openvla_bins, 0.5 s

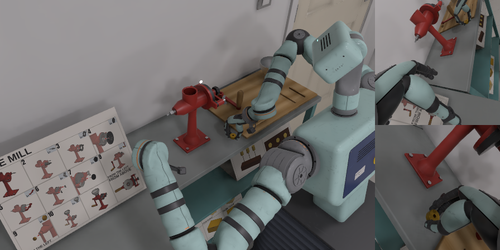R 174 40 1339, 0 75 66, -81 -39 45, 17, tips 13 23 105, 21 52 106, 5 53 105. L -76 142 1036, 0 74 67, -1 67 -74, 81, tips 13 10 103, 18 -89 104, 3 -89 105. Base. Camera 1779, 0 -75 -67

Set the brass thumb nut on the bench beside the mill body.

128 139 138 128 128 128 5 128 128 128 128 128 128 128 128 128 128 128 128 128 128 128 255 128 128 128 128 128 128 128 128 128 128 128 128
